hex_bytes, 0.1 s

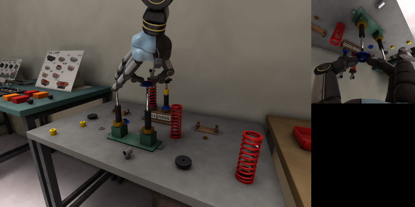R -30 93 546, -14 85 50, -98 -5 -19, 22, tips 0 -25 158, 30 106 172, 0 20 160, -30 98 175. Camera 343, 0 30 95, 100 0 0

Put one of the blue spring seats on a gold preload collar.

8667F58AF80C8117F5F44800800800800800800800800800800800800
